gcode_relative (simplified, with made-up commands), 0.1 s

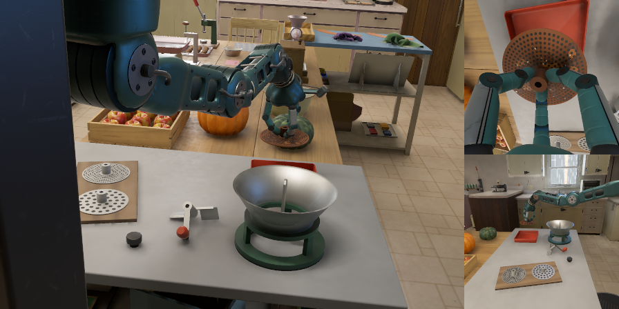R 785 42 975, 22 2 -98, -96 19 -21, 18, tips 0 -20 152, 13 8 151, -15 9 151. Base. Camera -367 -418 1430, 81 43 -40, 49 -87 5

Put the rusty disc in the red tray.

G91 G1 X0.0 Y0.0 Z-7.8 A0.0 B0.0 C0.0 S3.4
